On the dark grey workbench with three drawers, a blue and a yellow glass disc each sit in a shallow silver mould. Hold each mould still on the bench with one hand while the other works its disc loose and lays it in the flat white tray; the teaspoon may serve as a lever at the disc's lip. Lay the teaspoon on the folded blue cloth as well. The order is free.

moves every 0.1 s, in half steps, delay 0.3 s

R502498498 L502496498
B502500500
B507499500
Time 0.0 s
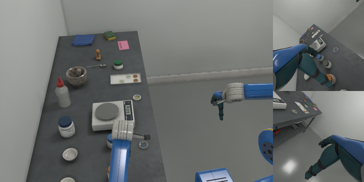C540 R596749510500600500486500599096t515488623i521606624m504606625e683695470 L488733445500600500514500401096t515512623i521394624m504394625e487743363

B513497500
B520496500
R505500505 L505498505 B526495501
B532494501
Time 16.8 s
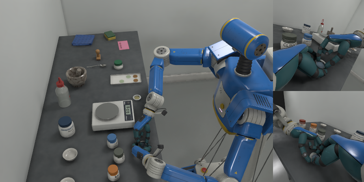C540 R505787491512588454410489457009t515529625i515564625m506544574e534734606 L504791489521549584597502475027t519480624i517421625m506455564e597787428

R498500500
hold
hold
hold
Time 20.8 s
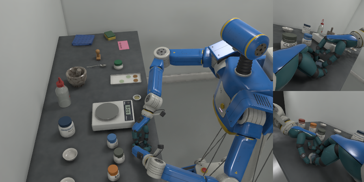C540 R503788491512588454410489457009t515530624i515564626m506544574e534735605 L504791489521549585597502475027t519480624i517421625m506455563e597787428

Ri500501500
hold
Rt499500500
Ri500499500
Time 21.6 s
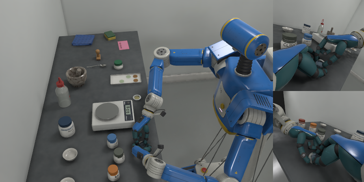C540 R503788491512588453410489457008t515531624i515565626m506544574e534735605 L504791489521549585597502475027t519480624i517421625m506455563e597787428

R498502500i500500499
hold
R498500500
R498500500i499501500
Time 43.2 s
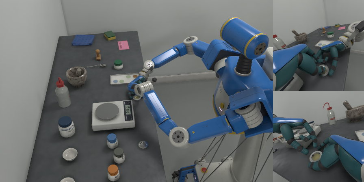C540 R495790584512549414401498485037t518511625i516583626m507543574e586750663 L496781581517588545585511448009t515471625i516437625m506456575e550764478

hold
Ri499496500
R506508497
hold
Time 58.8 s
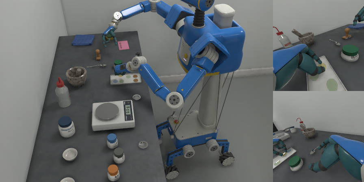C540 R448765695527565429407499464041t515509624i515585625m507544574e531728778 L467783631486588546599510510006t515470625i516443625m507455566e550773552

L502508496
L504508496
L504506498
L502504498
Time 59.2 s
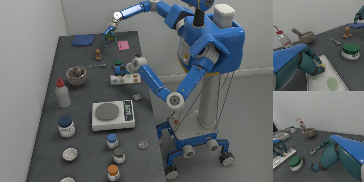C540 R448765695527565429407499464041t515509624i515585625m507544574e531728778 L467785630486588546599510510006t515470625i516443625m507455566e551774552

L502504498
L502506498
L502506500
L502506500
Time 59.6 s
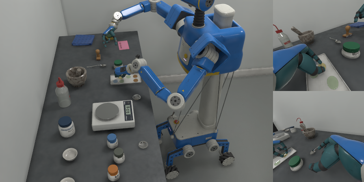C540 R448765695527565429407499464041t515509624i515585625m507544574e531728778 L467787630486588546599510510006t515470625i516443625m507455566e552775552

L502496498
L502496498i501506498
hold
Lt501494498
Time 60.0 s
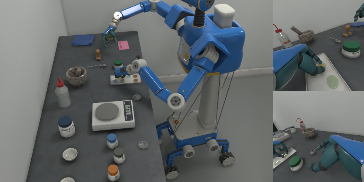C540 R449765695527565429407499464041t515509624i515585625m507544574e531728778 L467788630486588546599510510006t515470625i516442626m507455566e552776552

hold
hold
hold
Lt500497499i500501499m500500502
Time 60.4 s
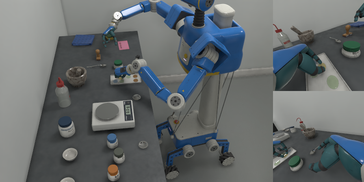C540 R448765695527565429407499464041t515509624i515585625m507544574e531728778 L467788630486588546599510510006t515470624i516443625m507455566e552775552

Lt500501500i499495500m500499503
Lt500503500i499491500m500501506
Li499491500m500500504
hold
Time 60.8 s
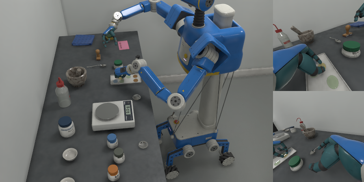C540 R448765695527565429407499464041t515509624i515585625m507544574e531728778 L467788630486588546599510510007t515470624i516441625m507455568e552775552

Lm500500502
hold
L502496498
L504490498m499501501
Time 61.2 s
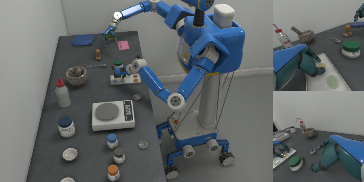C540 R448765695527565429407499464041t515509624i515585625m507544574e531728778 L467788630486588546599510510014t515473624i515433625m507455572e552775552

L504482498
L502472498
L502466498
L502474500
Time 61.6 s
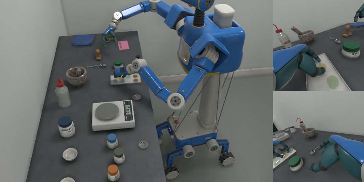C540 R448765695527565429407499464041t515509624i515585625m507544574e531728778 L467787630486588546599510510014t515473624i515433625m506456574e552775552

hold
hold
L502498498
Rt500499500i500501500
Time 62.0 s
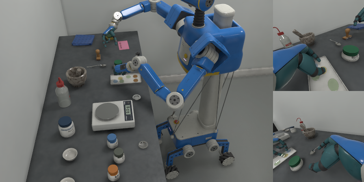C540 R448765695527565429407499464041t515509624i515585625m507544574e531728778 L467782630486588546599510510014t515473624i515433625m506456574e550773552

Rt500494501i500506501
Rt500489501i500511501
Rt500485500i500516499
Rt501490499i500510498
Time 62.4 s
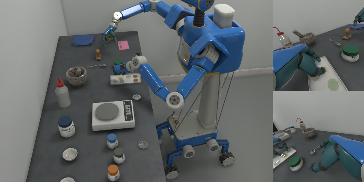C540 R448765695527565429407499464042t515508624i515586625m507544574e531728778 L467782630486588546599510510014t515473624i515433625m506456574e550773552

Rt500490498i500508498
hold
hold
hold
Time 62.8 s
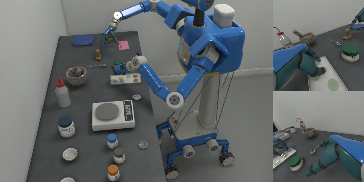C540 R448765695527565429407499464065t515493625i515602625m507544574e531728778 L467782630486588546599510510014t515473624i515433625m506456574e550773552

hold
hold
hold
hold
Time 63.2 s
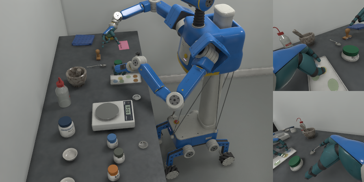C540 R448765695527565429407499464072t515488623i515606624m507544574e531728778 L467782630486588546599510510014t515473624i515433625m506456574e550773552

hold
hold
hold
hold
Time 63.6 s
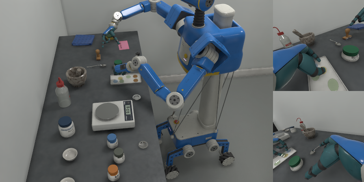C540 R448765695527565429407499464072t515488623i515606624m507544574e531728778 L467782630486588546599510510014t515473624i515433625m506456574e550773552

hold
hold
R495488489504494504500t500513502i500487502 L506468487
R486478480507486511500t500517500i500483500 L509440473498500498500
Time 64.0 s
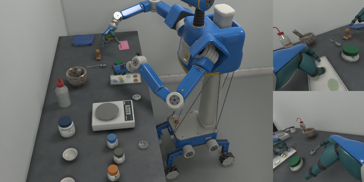C540 R448765695527565429407499464072t515488623i515606624m507544574e531728778 L467782630486588546599510510014t515473624i515433625m506456574e550773552

R479472473510478515500t500514498i500485496 L513424455498500496500
R477474469512472518500t500510493i500488487 L516428446499500494500
R478480467512470519500t501511486i501489484 L513452459
R479488469514472520500t501510485i501490488 L508480485
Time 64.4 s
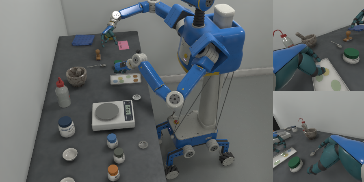C540 R446762692529569434410495456048t515503623i515588624m507544574e526730775 L469773625487588545599509510014t515473624i515433625m506456574e549768548

R479492473514472520500t501511489i501490494
R481494476512472519500t501511495i501491499
R481494474512472519500i501495500
R483494474514472520500t500502500i500496500 L502498498
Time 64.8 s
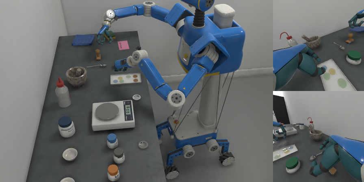C540 R441760687531579447423489438027t516517608i516574608m507544574e516734767 L470767620489589545599507510014t515473624i515433625m506456574e550765545

R483494472514470520500i500498500
R483494472514472520500t500499500
R481494472514472520500t500503500
R483494474514472520500t500501499i500498499
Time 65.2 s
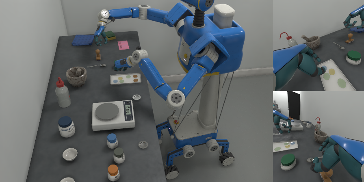C540 R437760683530586459437486424017t517523607i517568608m507544574e510736761 L470767621489589545599507510014t515473624i515433625m506456574e550765545

R483496474512470519500t500504498i501495498m500500498
R483496472512470519500t500501500i500499500m499500500
R483496472514472520500t500504499i500497499m500500498
R483494472514472520500t500501501i499503501m500500501
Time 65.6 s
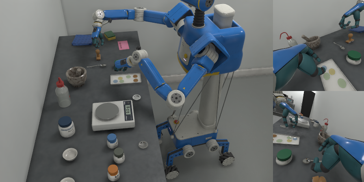C540 R432760678524594474459486410014t517525606i518565607m507544574e500735748 L470767620489589545599507510014t515473624i515433625m506456574e550765545

R485494474514472520500
R485498474514472520500
R485508476512474518500
R485520476510476515500
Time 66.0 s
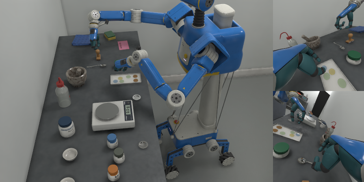C540 R428760673516598486477490403012t517528606i518565607m506543573e496733740 L470767620489589545599507510014t515473624i515433625m506456574e550765545

R486540478509480513500e488500460
R488558481507484511500
R488578484505490509500
R488588484503494506500
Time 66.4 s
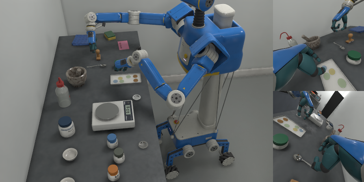C540 R424765668505600497498497400013t517527606i517567608m506544574e491731728 L470767620489589545599507510014t515473624i515433625m506456574e550765545

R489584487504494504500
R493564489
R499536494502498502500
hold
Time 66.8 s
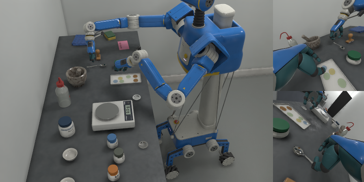C540 R421780666501600499503499400013t517527606i517567608m506544574e490736724 L470767620489589545599507510014t515473624i515433625m506456574e550765545

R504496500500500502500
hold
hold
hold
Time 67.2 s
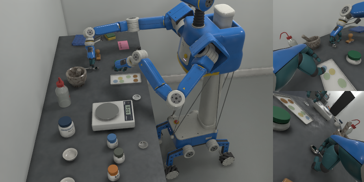C540 R420787664500600500505500400013t517527606i517567608m506544574e490740720 L470767620489589545599507510014t515473624i515433625m506456574e550765545

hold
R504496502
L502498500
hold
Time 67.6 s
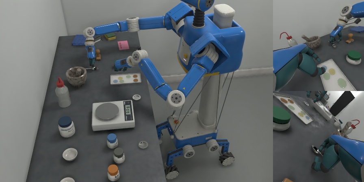C540 R420787664500600500505500400013t517527606i517567608m506544574e490740721 L470767620489589545599507510014t515473624i515433625m506456574e550765545

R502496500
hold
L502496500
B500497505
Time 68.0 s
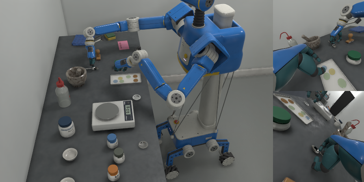C540 R420787665500600500505500400013t517527606i517567608m506544574e490740721 L470767620489589545599507510014t515473624i515433625m506456574e550765545

B501488518
B502478532
B502474537
B501479529
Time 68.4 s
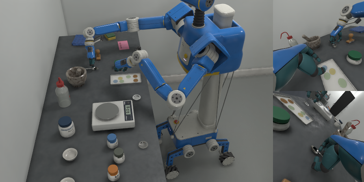C540 R419787663500600500506500400013t517527606i517567608m506544574e490740720 L470767619488589545599507511014t515473624i515433625m506456574e550765546

B501491514
hold
hold
hold
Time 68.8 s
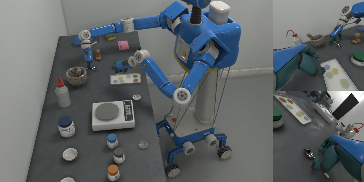C540 R416787656500600500515500401013t517527606i517567608m506544574e481740718 L470767618485589543598507520014t515473624i515433625m506456574e558765550

hold
hold
hold
hold
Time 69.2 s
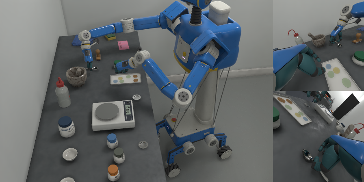C540 R417787654500600501516501401013t517527606i517567608m506544574e480740717 L471767615484589544598507520014t515473624i515433625m506456574e559765549

hold
hold
R488496503500510500500
R471496507500520500500
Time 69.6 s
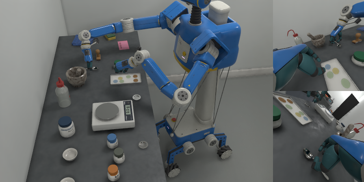C540 R416787655500600500516500401013t517527606i517567608m506544574e480740718 L471767616484589543598507520014t515473624i515433625m506456574e558765550

R463496508500526500500
R465496508500524502500
R479498504500516502500
R494496501
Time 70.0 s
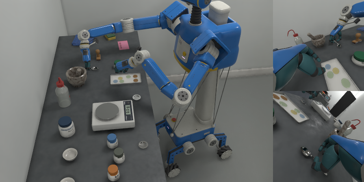C540 R411787656500600500504500400013t517527606i517567608m506544574e480739715 L471767616484589543598507520014t515473624i515433625m506456574e558765550

hold
hold
hold
R504498500
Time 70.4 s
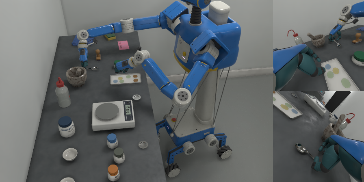C540 R408787656500600500497500400013t517527606i517567608m506544574e480738714 L471767616484589543598507520014t515473624i515433625m506456574e558765550

R502500500
R500504502
R500506500
R502508500
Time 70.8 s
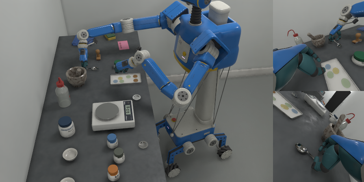C540 R408787656500600500497500400013t517527606i517567608m506544574e480738714 L471767616484589543598507520014t515473624i515433625m506456574e558765550

R502506500500502500500
R502508502
R502508500
R502508500
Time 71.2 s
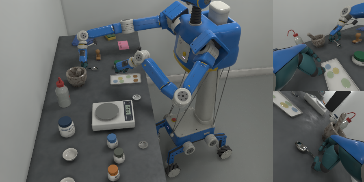C540 R407789657500600500497500400013t517527606i517567608m506544574e480739712 L471767616484589543598507520014t515473624i515433625m506456574e558765550

R502508500
R504506500
R506506501
R504506500
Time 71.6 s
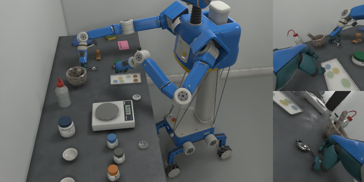C540 R407792657500600500496500400013t517527606i517567608m506544574e480740711 L471767616484589543598507520014t515473624i515433625m506456574e558765550

R504506502
R504504500
R506502501
R504496500
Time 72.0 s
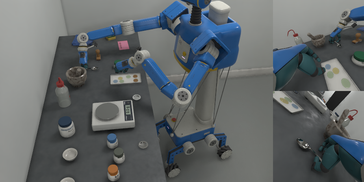C540 R407794657500600500496500400013t517527606i517567608m506544574e480741710 L471767616484589543598507520014t515473624i515433625m506456574e558765550

Rt501499500
hold
hold
hold
